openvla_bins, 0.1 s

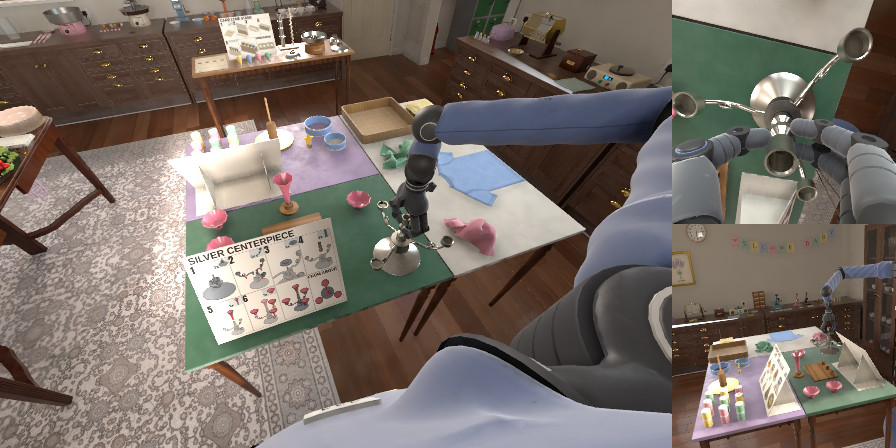R 227 10 908, 2 65 76, 46 67 -58, 21, tips 0 -26 159, 15 16 161, -15 18 161. Base. Head -24 49. Camera 874, -2 -65 -76

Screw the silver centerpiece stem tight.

128 128 128 129 152 156 10 128 128 128 128 128 128 128 128 128 128 128 128 128 128
